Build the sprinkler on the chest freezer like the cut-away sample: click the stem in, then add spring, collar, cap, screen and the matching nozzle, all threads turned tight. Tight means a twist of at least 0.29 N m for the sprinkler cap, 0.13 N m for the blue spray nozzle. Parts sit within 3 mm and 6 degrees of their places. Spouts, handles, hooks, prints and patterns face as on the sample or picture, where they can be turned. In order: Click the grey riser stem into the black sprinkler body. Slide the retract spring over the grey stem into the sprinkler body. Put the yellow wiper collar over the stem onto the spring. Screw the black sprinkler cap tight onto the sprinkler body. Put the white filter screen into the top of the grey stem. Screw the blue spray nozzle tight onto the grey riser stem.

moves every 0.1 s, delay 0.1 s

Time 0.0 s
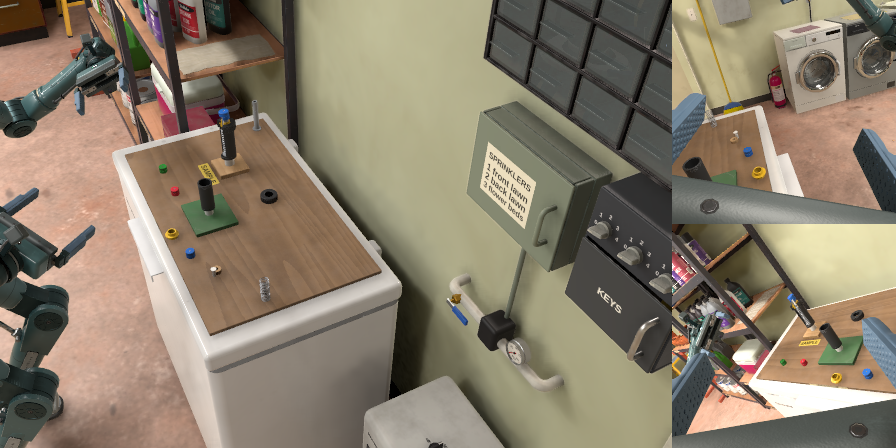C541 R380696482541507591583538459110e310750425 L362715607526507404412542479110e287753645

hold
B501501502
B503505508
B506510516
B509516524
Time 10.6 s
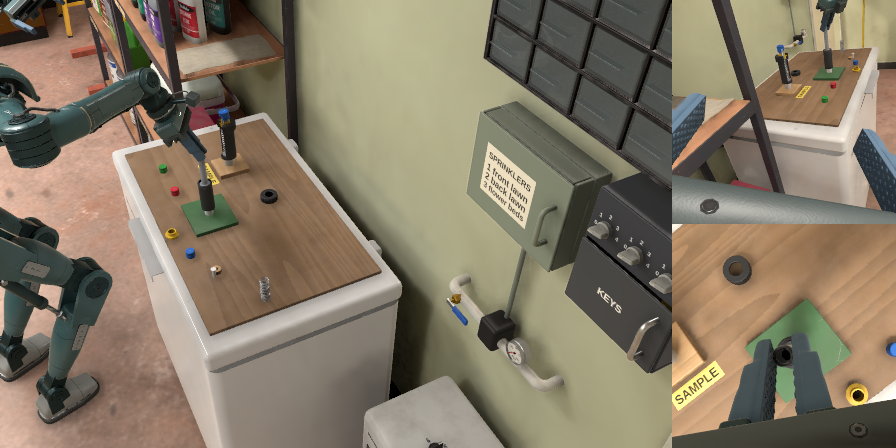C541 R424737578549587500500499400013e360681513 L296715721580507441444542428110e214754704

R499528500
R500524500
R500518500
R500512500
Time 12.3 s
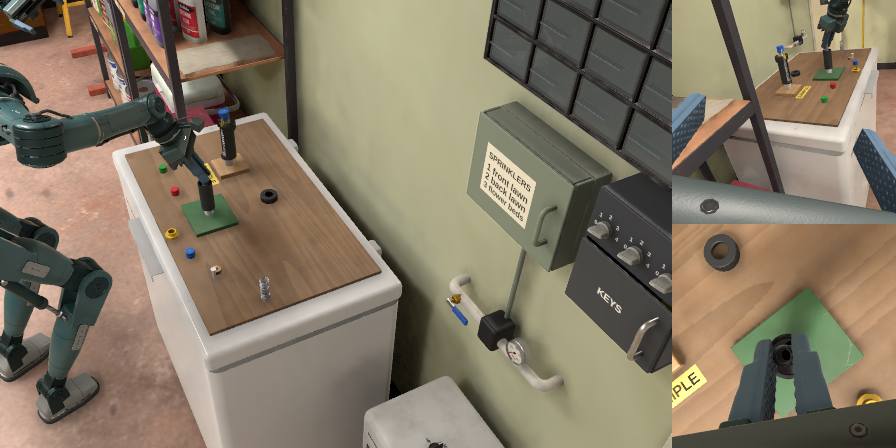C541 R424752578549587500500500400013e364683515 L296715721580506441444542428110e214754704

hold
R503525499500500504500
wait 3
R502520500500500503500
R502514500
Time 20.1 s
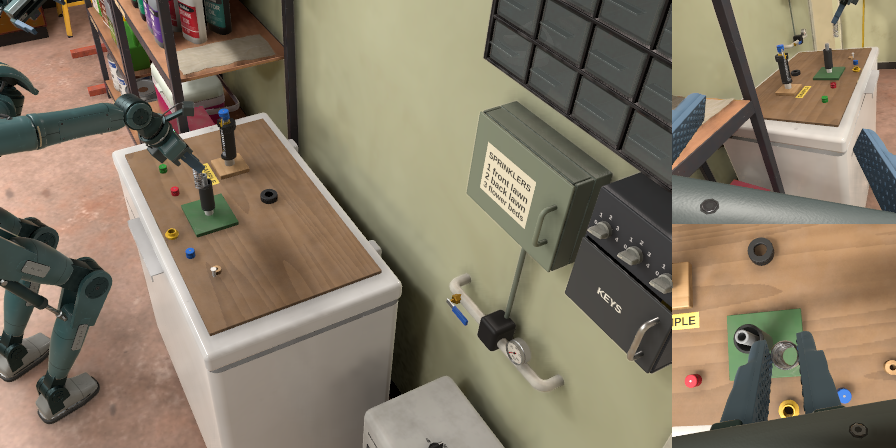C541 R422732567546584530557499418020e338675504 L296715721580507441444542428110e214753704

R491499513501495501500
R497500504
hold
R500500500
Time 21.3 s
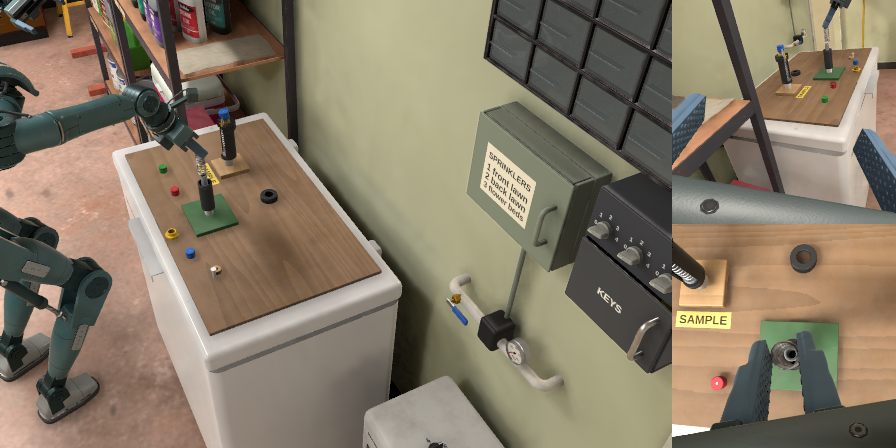C541 R423734579542584534565499424020e347677507 L296715721580507441444542428110e214753704

R500517500
R500520500
R500521501
R499521500
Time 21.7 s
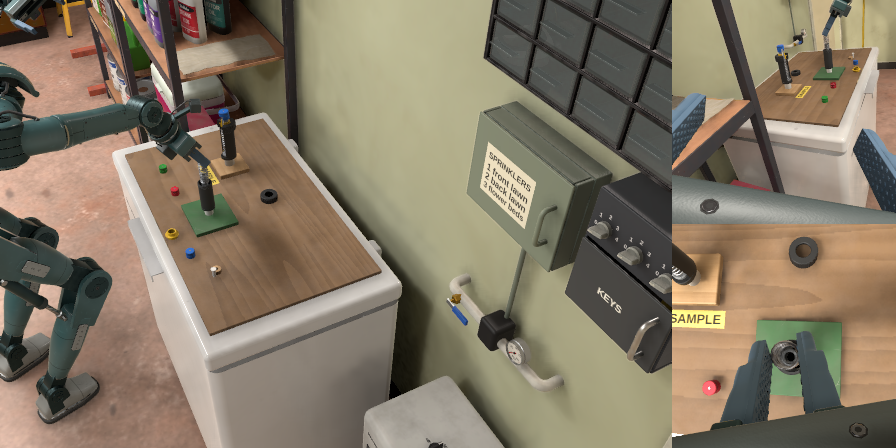C541 R424741579543584534564498424020e349678508 L296715721580507441444542428110e214753704

R499520500
R500519500
R500518500
R500514500
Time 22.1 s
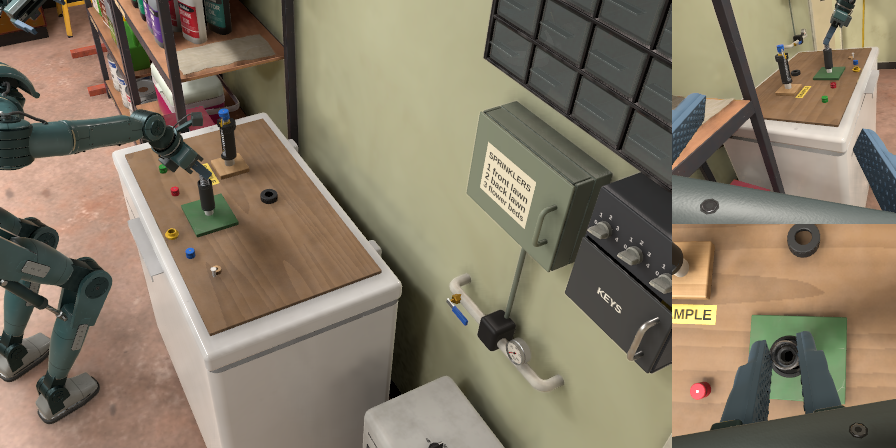C541 R424750579543584534565498424020e352678509 L296715721580507441444542428110e214753704

R500510500
R500505499
hold
hold
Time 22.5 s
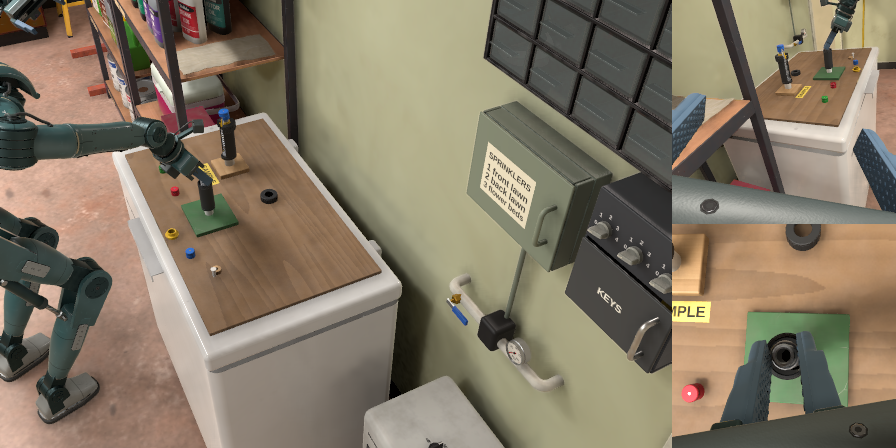C541 R423753579543584534564498424020e353679509 L296715721580507441444542428110e214753704

hold
R500500500500500500516
hold
hold
hold
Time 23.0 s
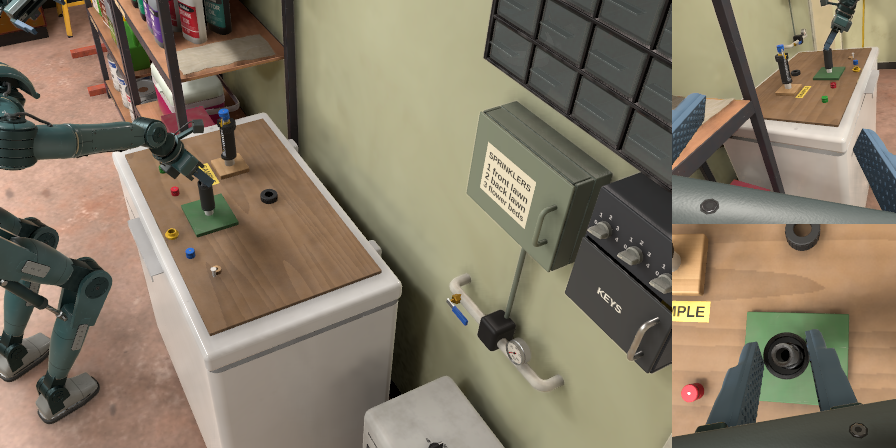C541 R423753579543584534564498424036e353679509 L296715721580507441444542428110e214753704

hold
hold
R494496495499499500500
R487495487499498500500
R478502478499496501503
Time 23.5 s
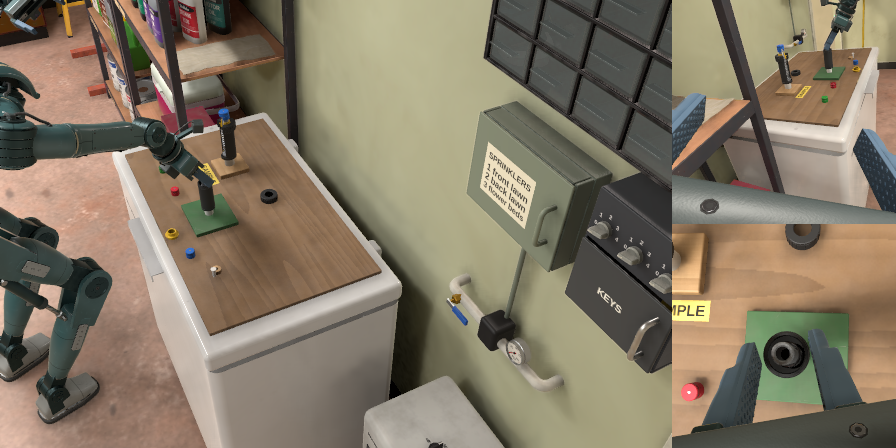C541 R423753578542584534565498424036e352678509 L296715721580507441444542428110e214753704

R471513472498494503500e472493490
R468520470498493503500
R468524470498492503500
R470526471498493503500
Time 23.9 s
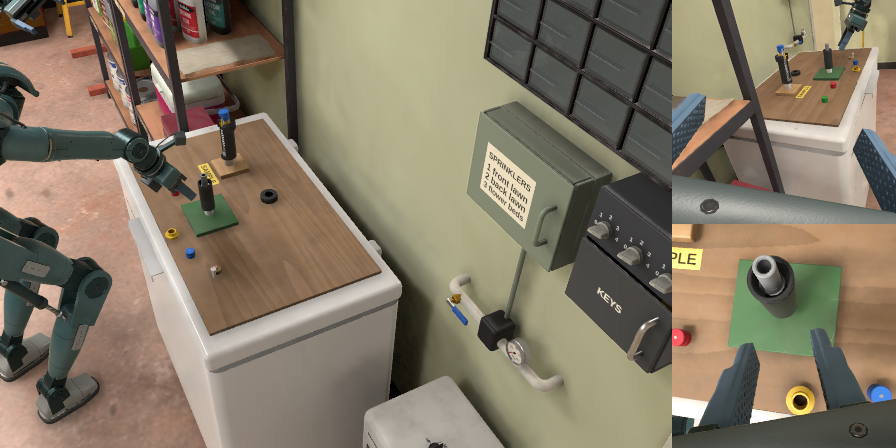C541 R411757567537586535571498429039e341675505 L296715721580507441444542428110e214753704

R473525474498494503500
R482523483499496502500e491507496
R492520493499498501500e502507498
R500518502
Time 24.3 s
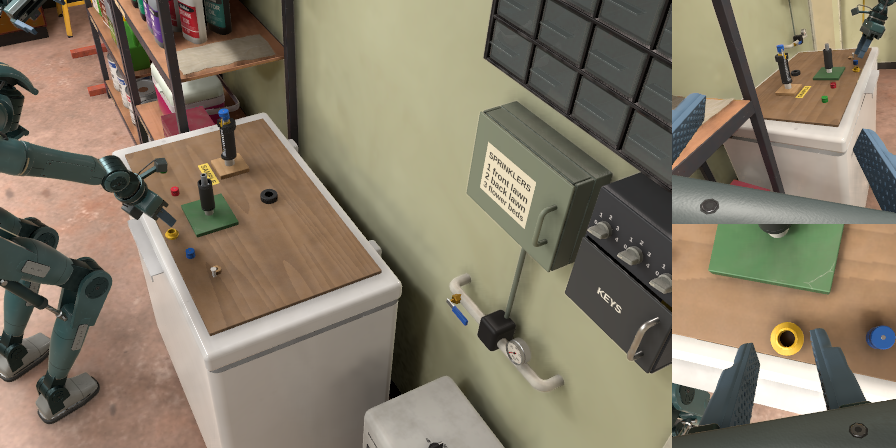C541 R401767557532588536576499435039e333676503 L296715721580507441444542428110e214753704

R504516505
R503510504
hold
hold
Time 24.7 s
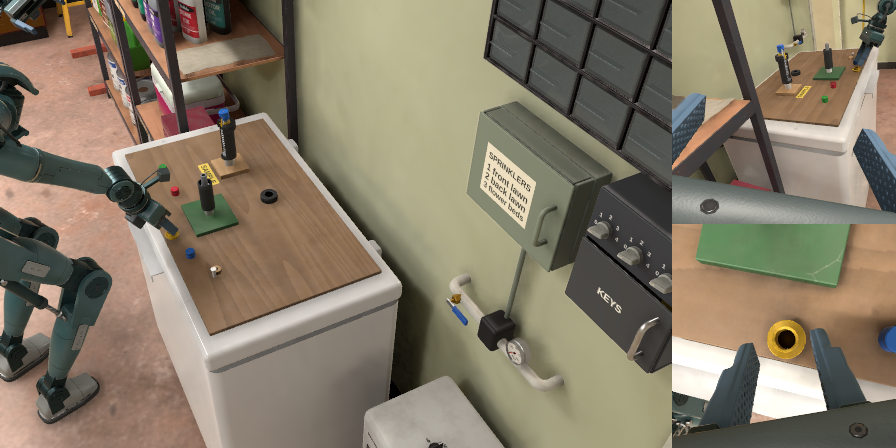C541 R401774558531588535577499436039e339677504 L296715721580507441444542428110e214753704

hold
hold
R503505502500500500493
R505511504
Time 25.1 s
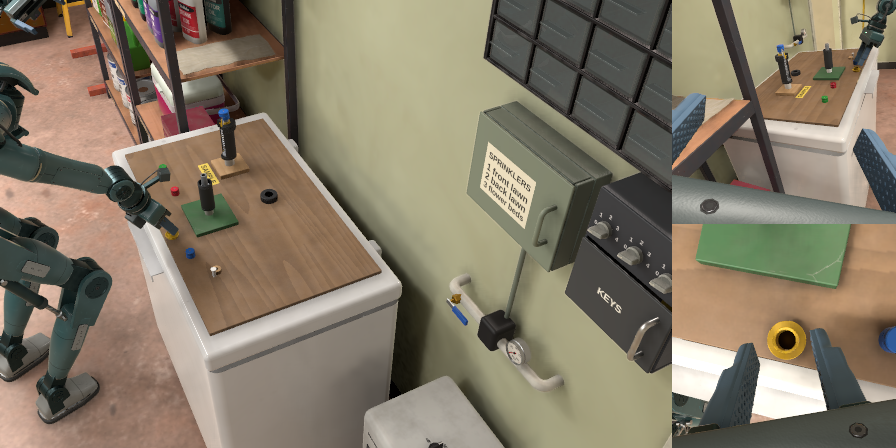C541 R401774558531588535577499436039e339677504 L296715721580507441444542428110e214753704

R505512504
R503510503
hold
R500502501
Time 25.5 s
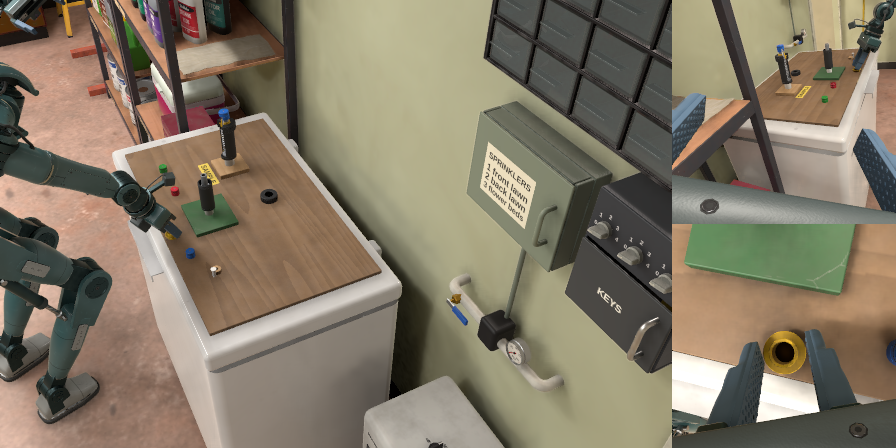C541 R403779560531588535577499436032e344679505 L296715721580507441444542428110e214753704

hold
R500500500500499500468
hold
hold
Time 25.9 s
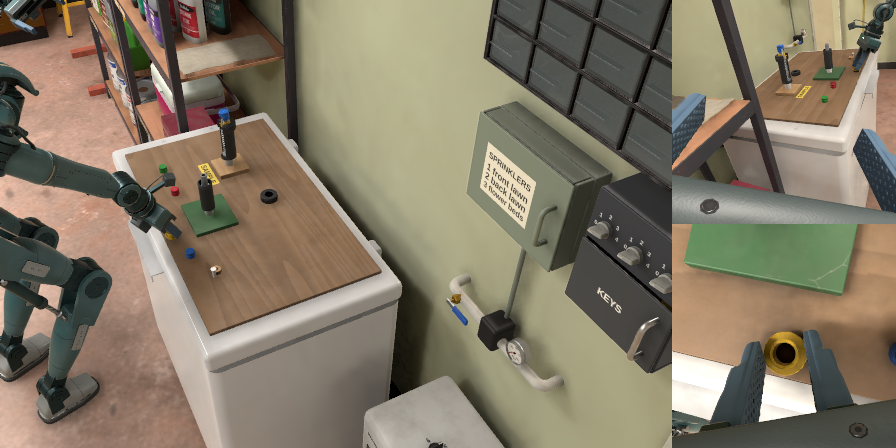C541 R403779560531588536577499436025e344679505 L296715721580507441444542428110e214753704

hold
hold
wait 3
R500489501
R501476501500501500500
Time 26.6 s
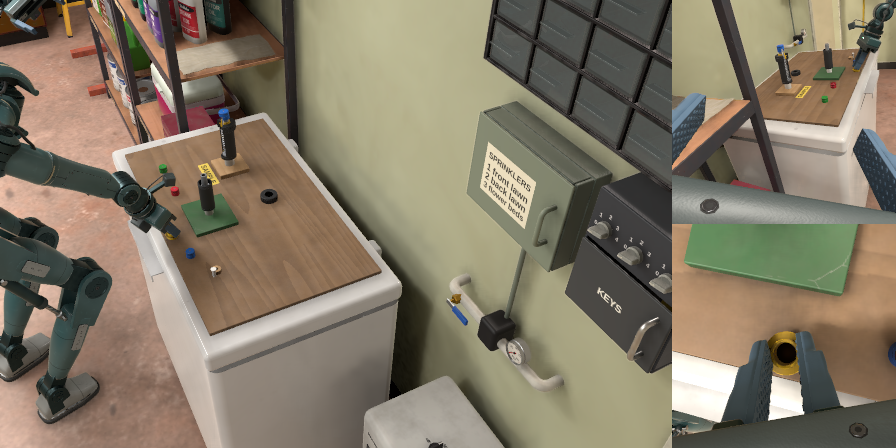C541 R403779560531588536577499436019e344679505 L296715721580507441444542428110e214753704

R504463504500502500500
R508455507500503500500e481492497
R512452511500505500500
R516453515500506500500
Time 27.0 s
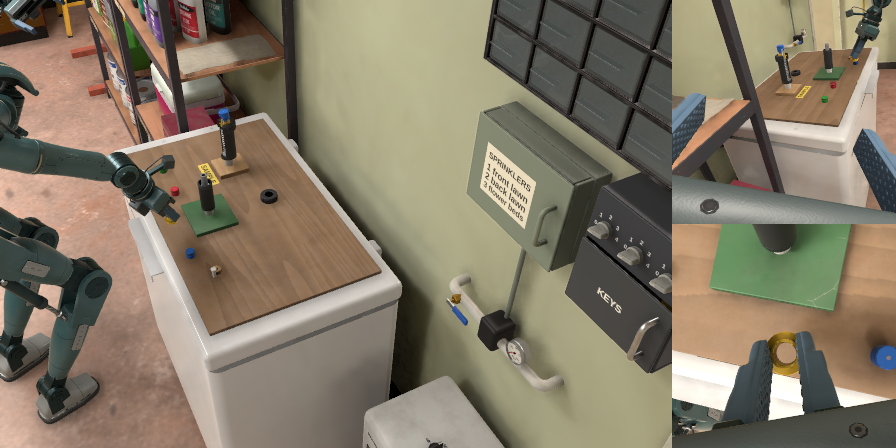C541 R405764562532588535575499434019e338675504 L296716721580507441444542428110e214753704

R520458519500507500500
R522463522501508500500
R520475520501507500500
R516486515500506500500
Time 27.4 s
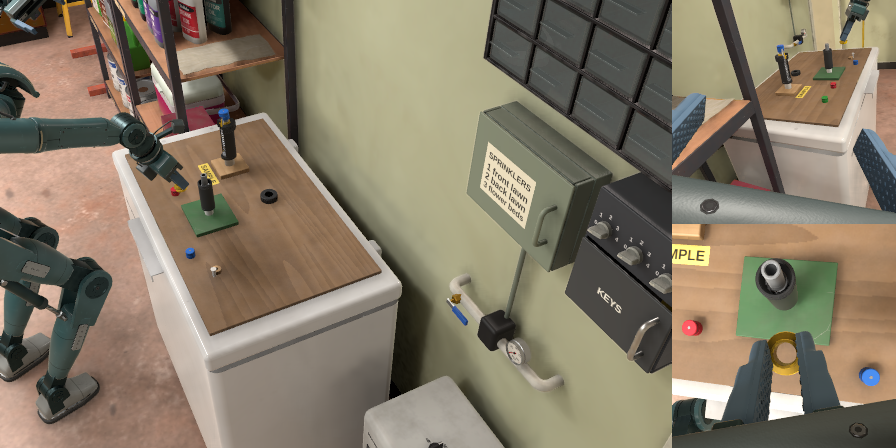C541 R412746569535588532568499427019e340672506 L296715721580507441444542428110e214754704

R509494508
R503498503
hold
hold
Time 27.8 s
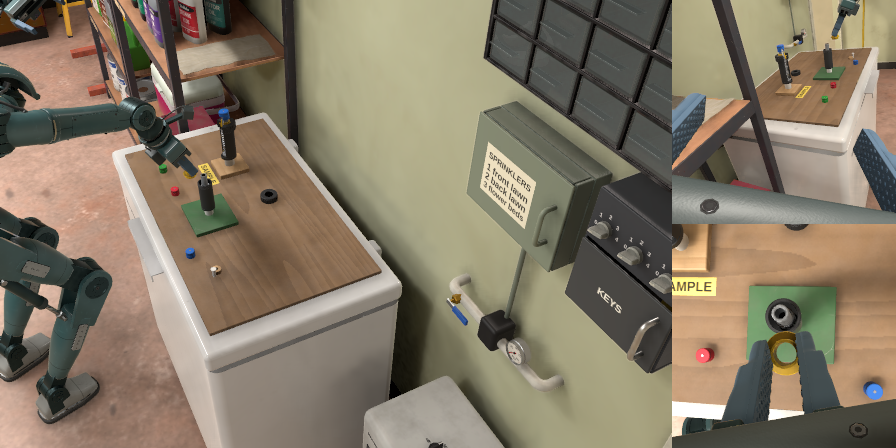C541 R417742573536588530564499423019e345672508 L296715721580507441444542428110e214754704

hold
hold
R500500499
hold
R501500499
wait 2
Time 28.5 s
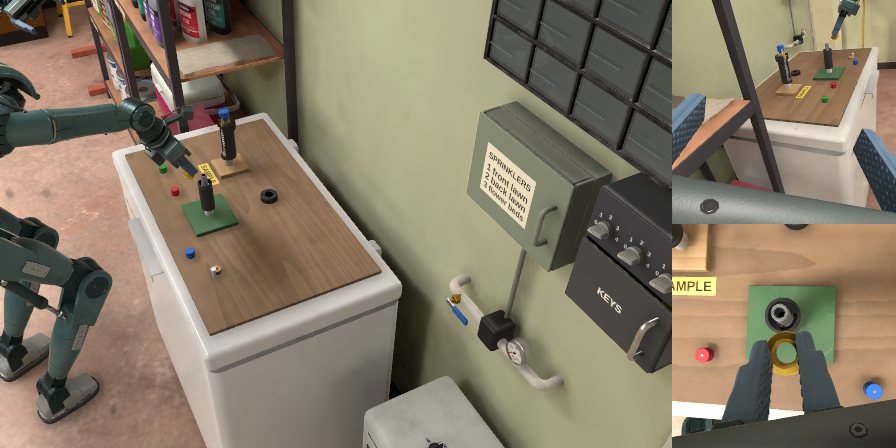C541 R417742573536588530564499424019e344672508 L296715721580507441444542428110e214754704

hold
R504501505
R509501510
R513502512
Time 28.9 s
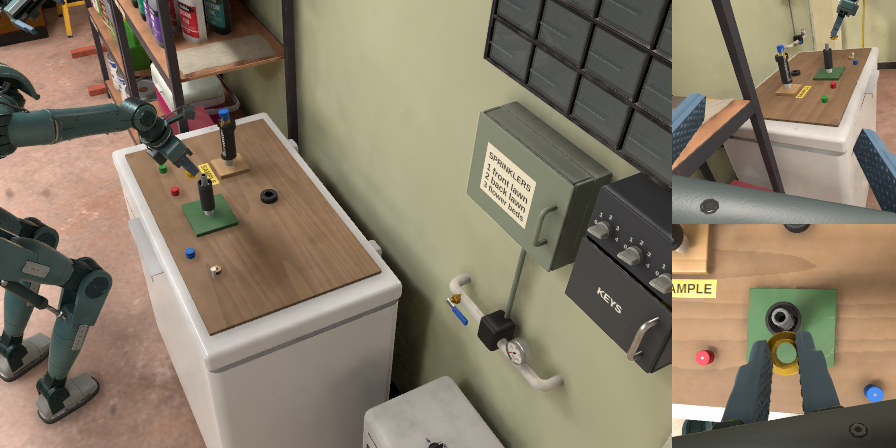C541 R418742574536588530565499424019e345672508 L296715721580507441444542428110e214754704

R513502512
R509505509
R506509506
R503513502
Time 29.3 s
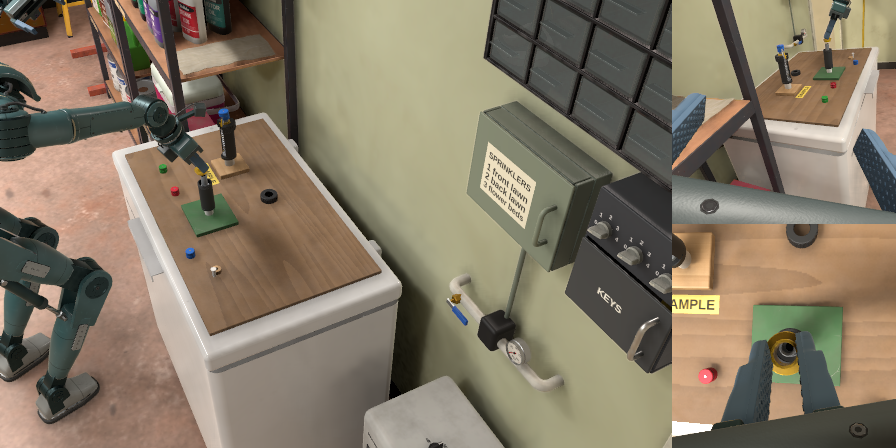C541 R423744579536588530564499424019e352675510 L296715721580507441444542428110e214754704

R501516501
R499517500
R500518500
R499515500
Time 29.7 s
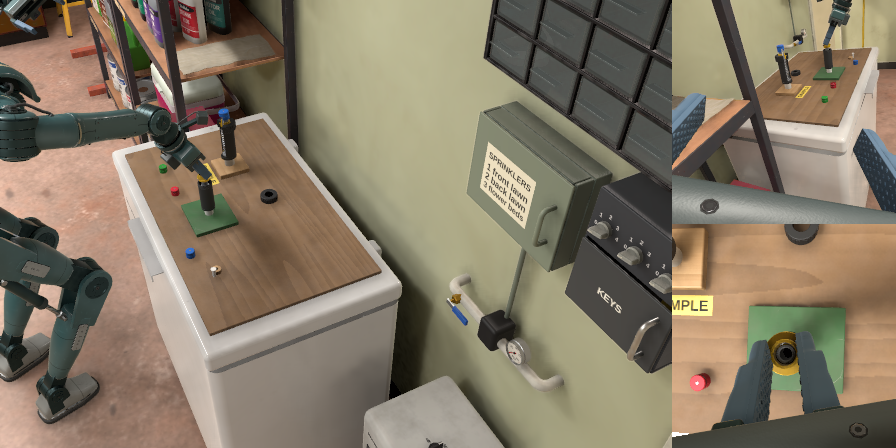C541 R423750579537588530564499423019e355676511 L296715721580507441444542428110e214754704

R500513501
R500513501
R500513501
R500516501499500502500
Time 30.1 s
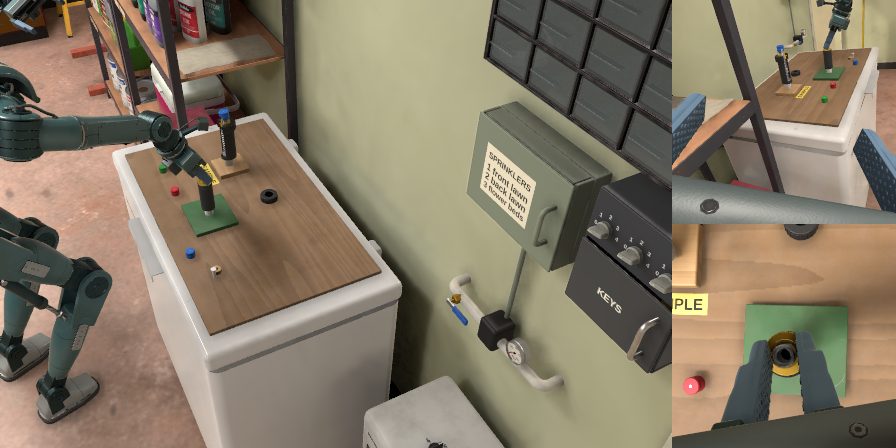C541 R423753579537588530564499423019e356676512 L296715721580506441444542428110e214754704

R501519501
R501520501
hold
hold
R500510501499500501500e502505499
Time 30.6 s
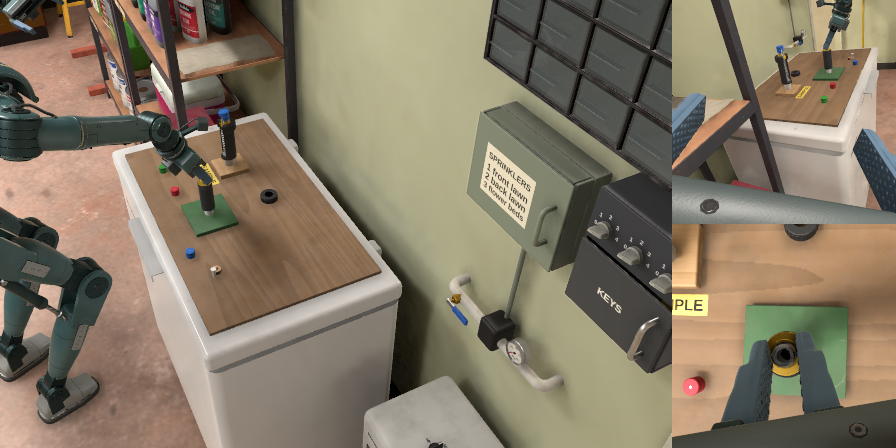C541 R423753579538588530564499423019e356677512 L295715721580506441444542428110e214754704

R500502500500500500517
R500501500
R499500501
hold
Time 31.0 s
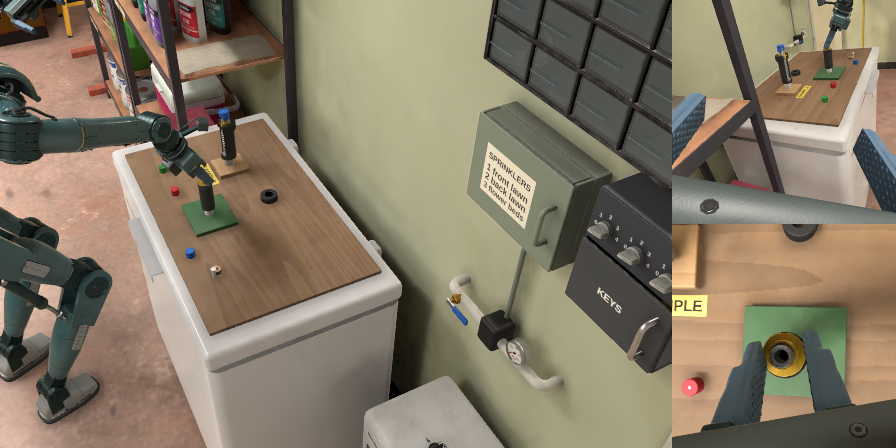C541 R424753579538587531564499423033e355677511 L296716721580507441444542428110e214754704

hold
hold
hold
R509496504496496500500
R520494509492490501526
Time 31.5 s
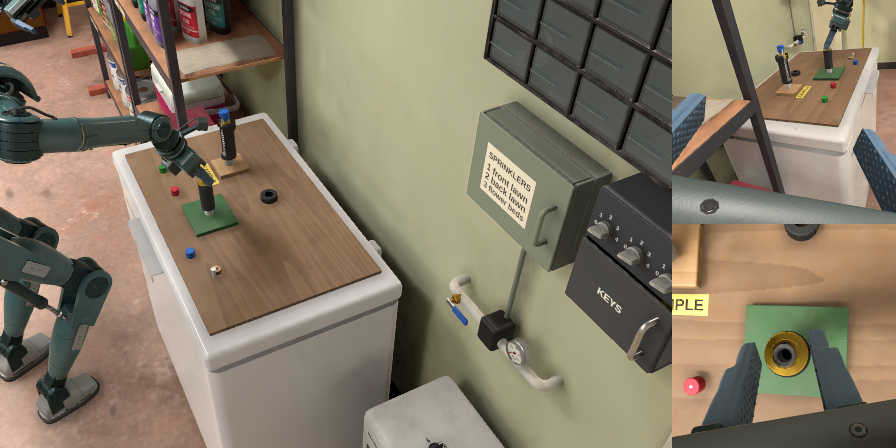C541 R423753579538588530564499423036e356677511 L296715721580507441444542428110e214753704

R532501515486481504500
R539512518481473506500
R543521520480469507500
R543526520482469508500
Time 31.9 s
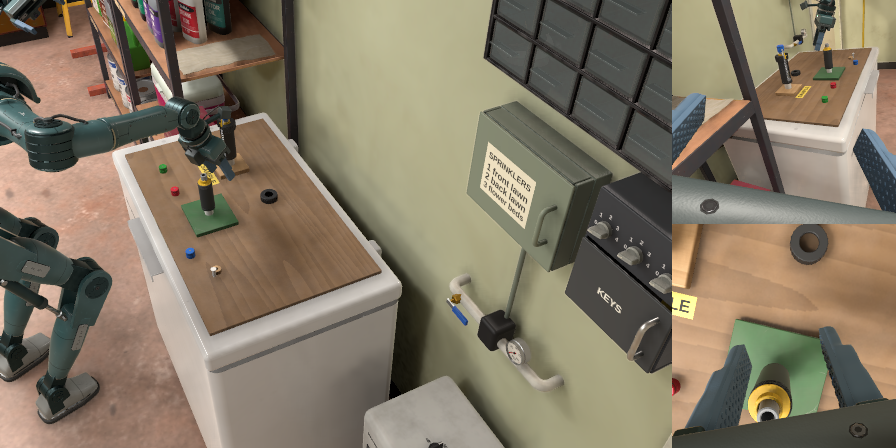C541 R435754585526594521582490443056e370689519 L296715721580507441444542428110e214753704

R539527518485471509500
R536525517487474509500
R531523515490479507500
R524522512492484505500
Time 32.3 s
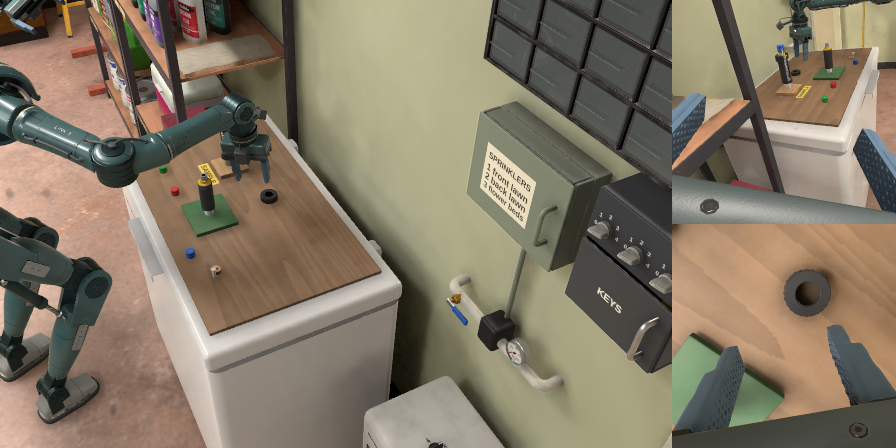C541 R451765592506600507599495484062e387715544 L296715721580507441444542428110e214753704

R516521506495490502500
R508521502
R503516499
R501508499
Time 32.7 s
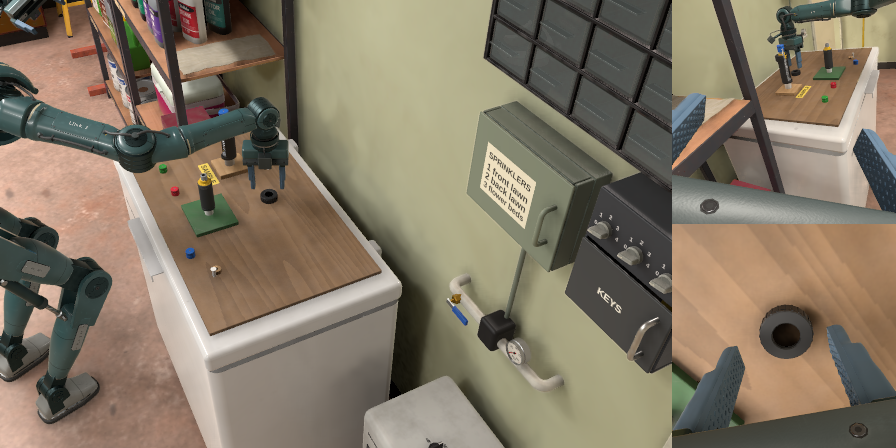C541 R458774595499600501600501500062e391719561 L296715721580507441444542428110e214753704

hold
hold
hold
hold
R500506500500500500494
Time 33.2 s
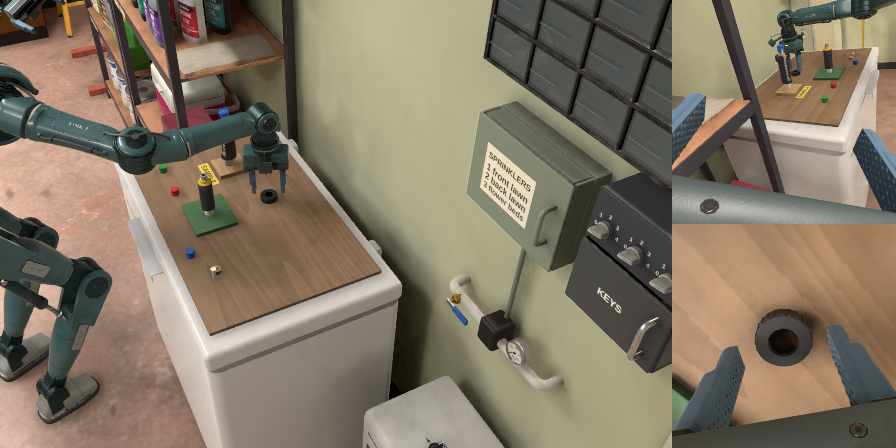C541 R458777595500600500600500500062e391720561 L296715721580507441444542428110e214753704

R500512500
R500514500
R501511500
R500506499
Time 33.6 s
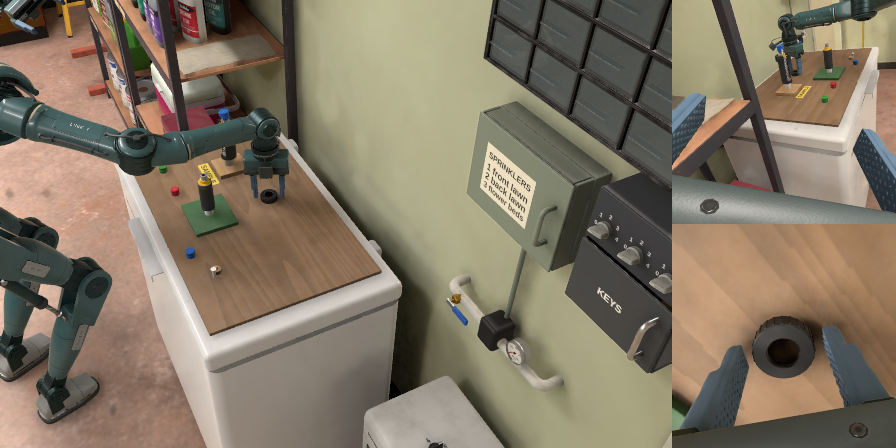C541 R458781595500600500600500500056e391721562 L296715721580507441444542428110e214753704

hold
R500500500
hold
R500500500500500500460
R500500500500500500460
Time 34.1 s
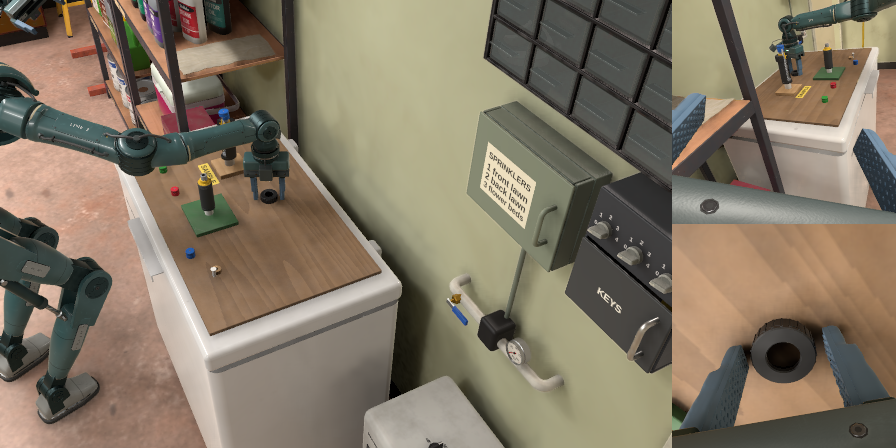C541 R458782595500600500600500500056e391722562 L296715721580507441444542428110e214753704

R500500500500500500460
R500500500500500500460
R500500500500500500490
R500500500500500500490
R500500500500500500490
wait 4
R500487500
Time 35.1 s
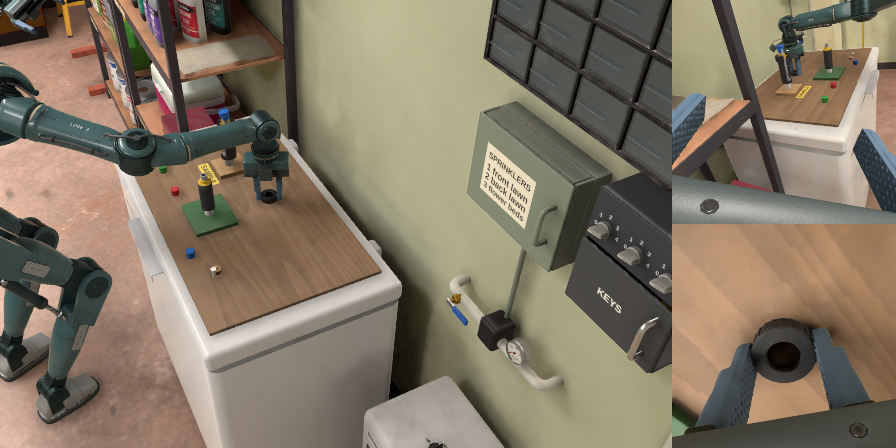C541 R458782595500600500600500500042e391722562 L296715721580507441444542428110e214753704

R498474499500498500500
R492461496500486500500
R486456493500472501500
R482457491500463501500
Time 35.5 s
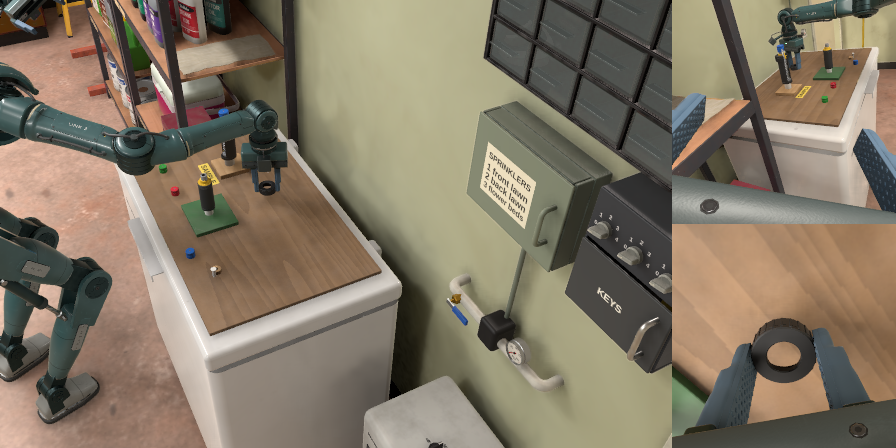C541 R457772594500600500600500508042e391718558 L296715721580507441444542428110e214753704

R479464490500460501500
R478470490500460500500
R478474489500460501500
R477478489500460501500
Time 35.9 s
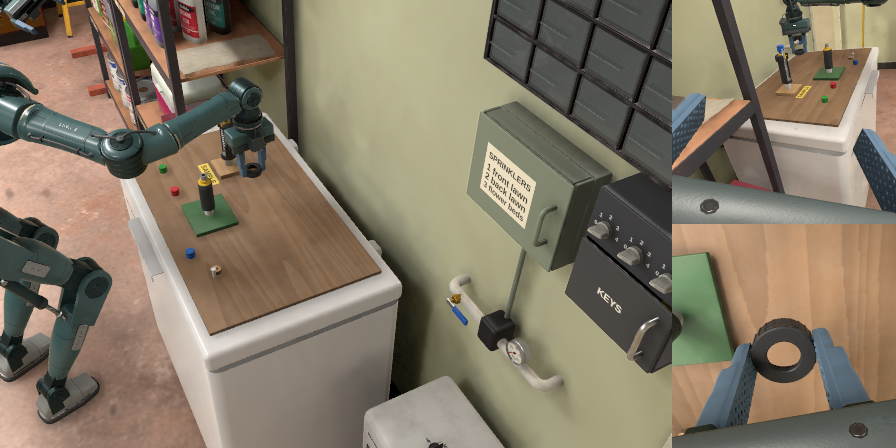C541 R449756591501600501580499560042e389712546 L296715721580507441444542428110e214753704

R477480490500460501500
R476482489500460500500
R476485489500460500500
R476488488500460501500
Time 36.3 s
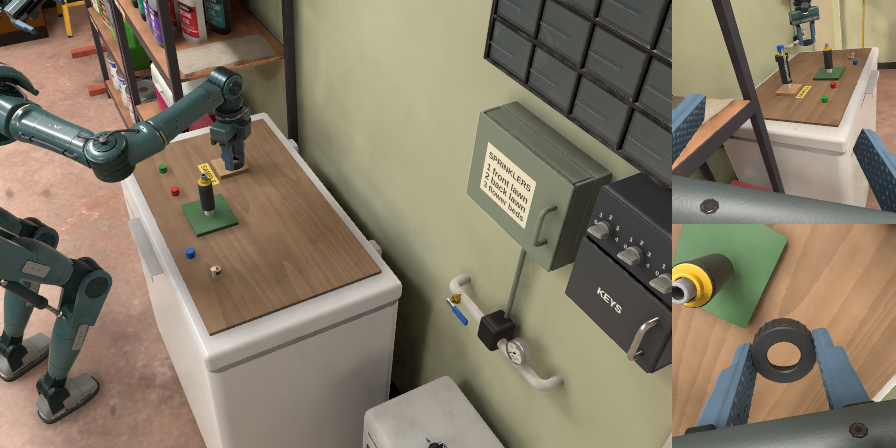C541 R439747586501600500533499594042e384706536 L296715721580507441444542428110e214753704

R476491488500460501500
R475496488500460501500
R476501489500463500500
R480505491500470500500
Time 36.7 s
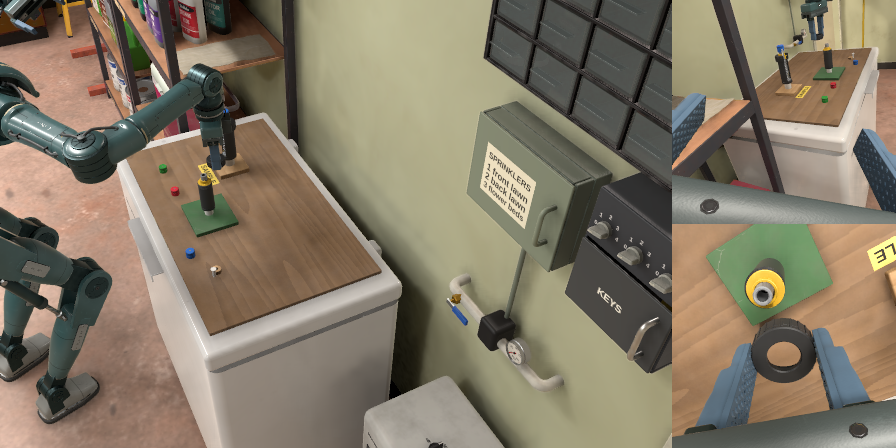C541 R428743581500600500475500597042e378699526 L296715721580507441444542428110e214753704

R485507493500479501500
R492505496500489501500
R498502499
hold
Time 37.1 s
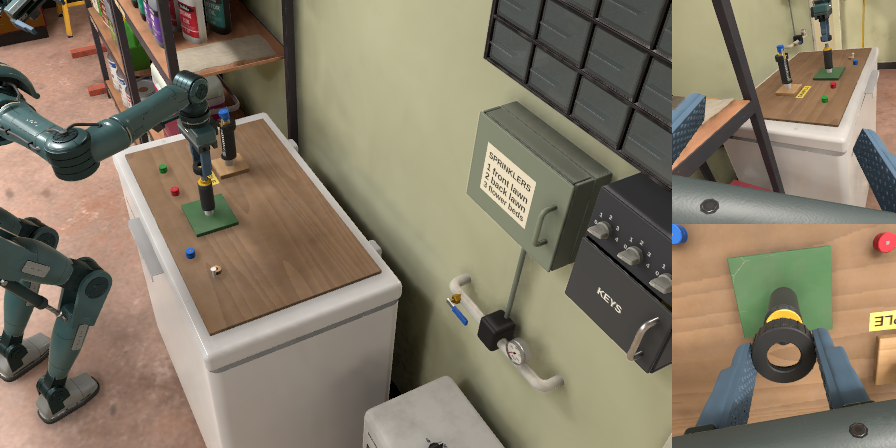C541 R422745578500600500445500584042e373694521 L296715721580507441444542428110e214753704

hold
R501505500
R501510500
R501514500
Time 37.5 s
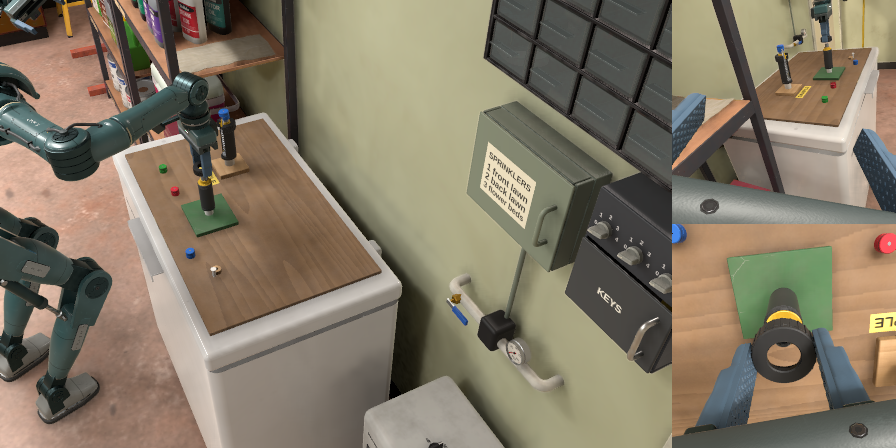C541 R422747578500600500445500584042e373694521 L296715721580507441444542428110e214753704

R501515500
R500515500
R500513500
R500511500
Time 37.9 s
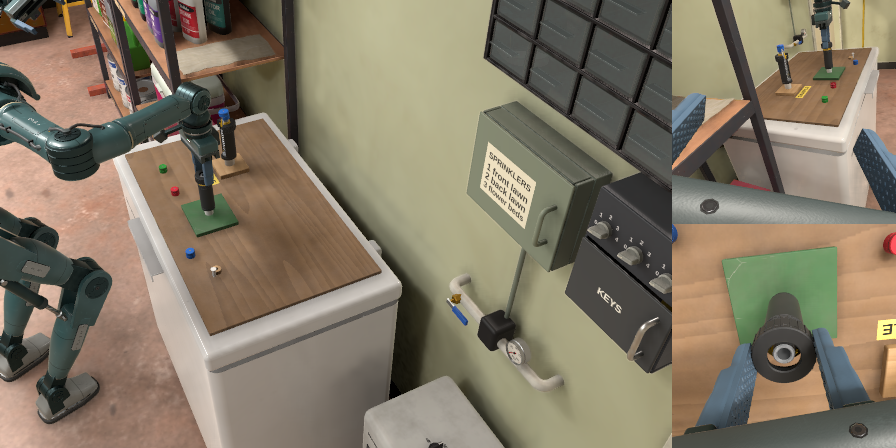C541 R422753578500600500445500584042e374694522 L296715721580507441444542428110e214753704

R500509500
hold
R500504500
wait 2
R500504500500524500500
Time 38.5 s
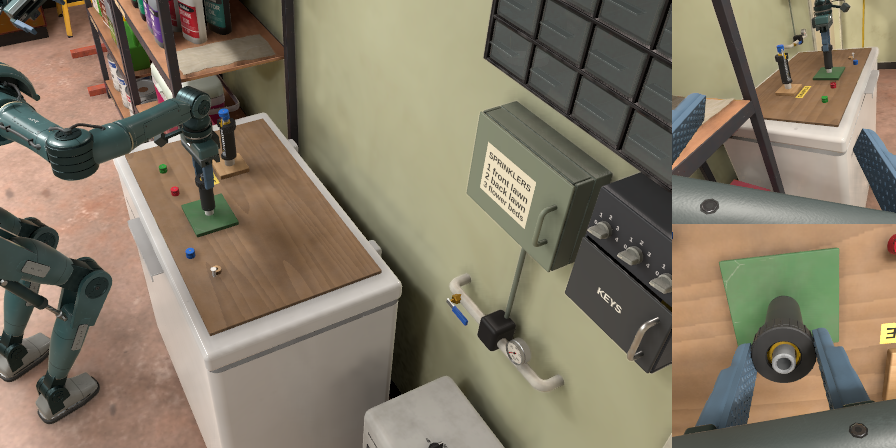C541 R422755578500600500445500584042e374694522 L296715721580507441444542428110e214753704

R500504501500548500500
R500504501500560500500
R500504501500561500500e501504500
R500504501500560500500
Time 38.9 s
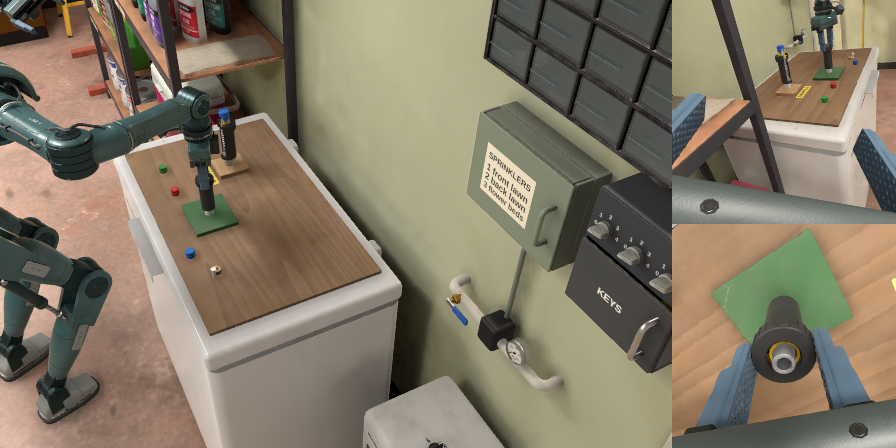C541 R422755578500600500497500600042e374694522 L296715721580507441444542428110e214753704

R500504501500560500500
R500504501500560500500
R500504501500561500500
R500504501500561500500
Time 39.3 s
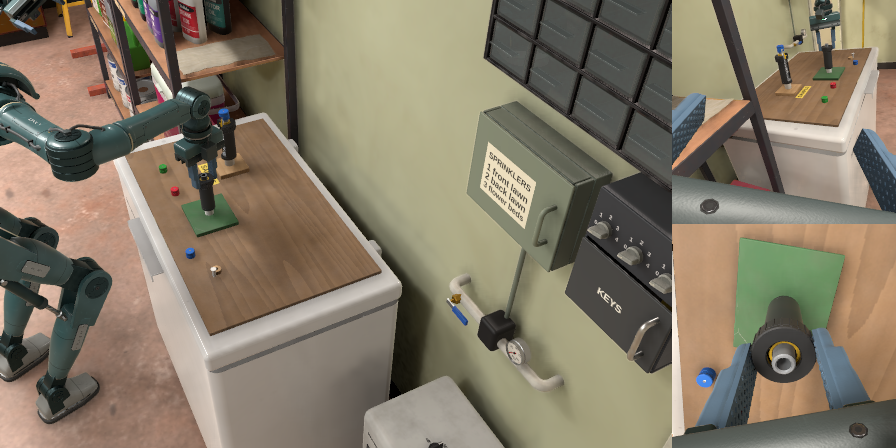C541 R422755578500600501574499567042e374694521 L296715721580506441444542428110e214753704

R501504501500561500500
R501504501500560500500
R501505501500560500500
R501505501500561500500
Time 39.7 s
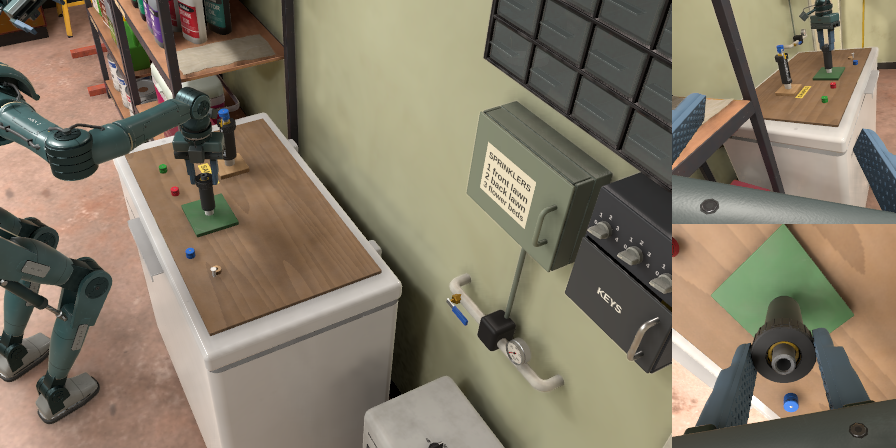C541 R422755578500600501599500486042e373694521 L296715721580506441444542428110e214753704

R501505501500561500500
R501505501500560500500
R501505501500560500500
R501505501500561500500
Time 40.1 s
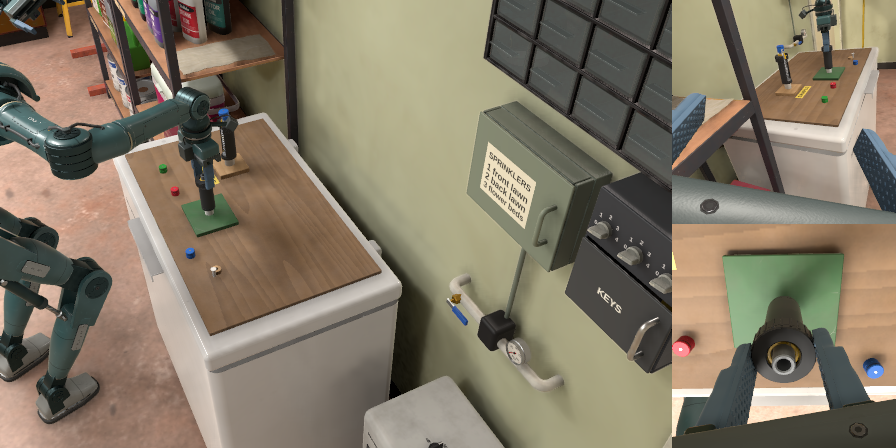C541 R422755578501600500553500415042e373694522 L296715721580506441444542428110e214753704

R501505501500561500500e502505501
R501505501500560500500
R501505501500560500500
R501505501500561500500
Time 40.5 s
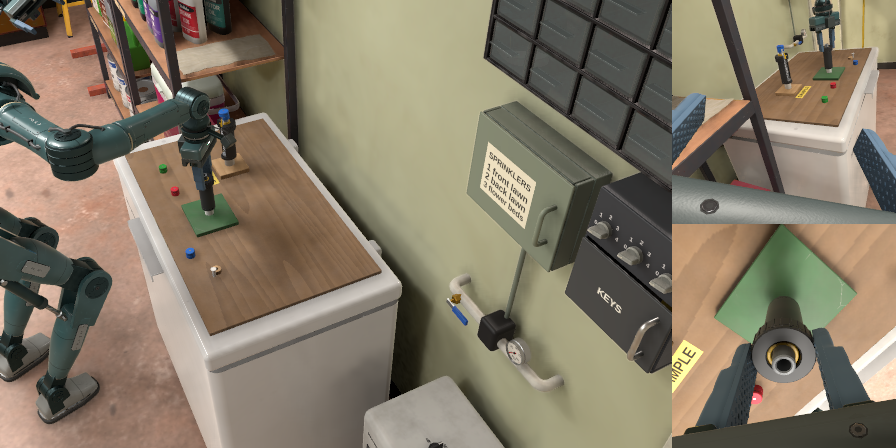C541 R422755578501600500470500405042e374694522 L296715721580506441444542428110e214753704

R501505500500561500500
R501505500500560500500
R501505500500560500500
R501505500500561500500
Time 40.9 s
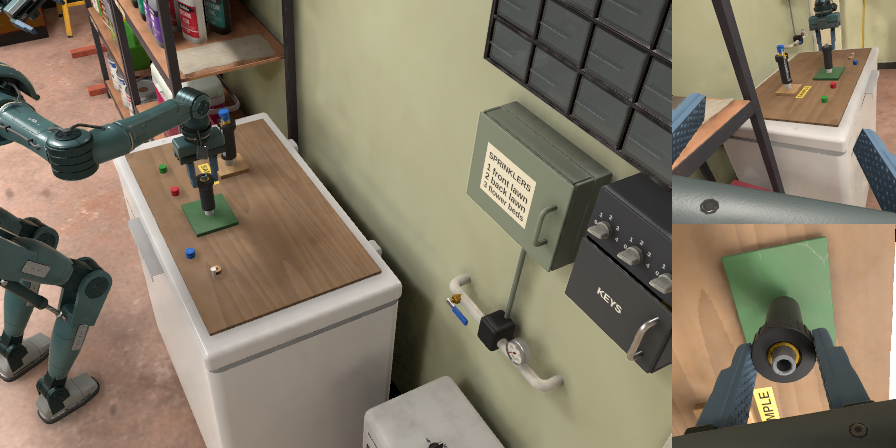C541 R422755578500600500408500461042e374694522 L296715721580506441444542428110e214753704

R501505500500557500500
R501505500500536500500
R501505500500515500500
hold
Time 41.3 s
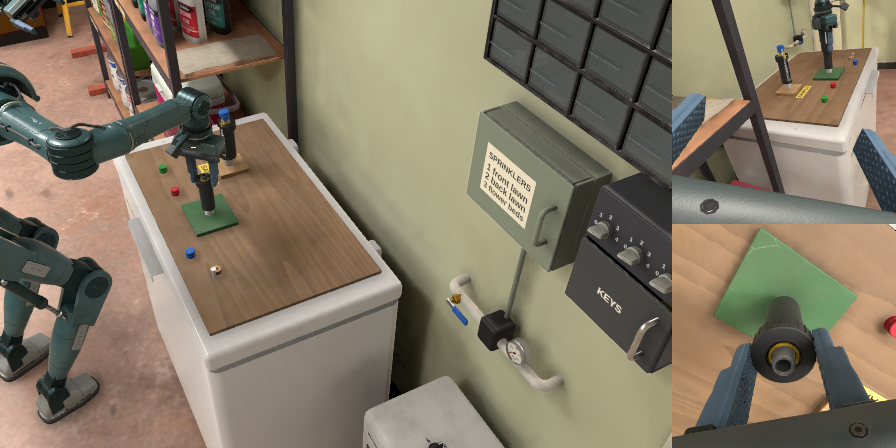C541 R422755578500600500406500533042e374694522 L296715721580506441444542428110e214753704

hold
R500503500500500500514
R500502500500496500500
R501501500500477500500
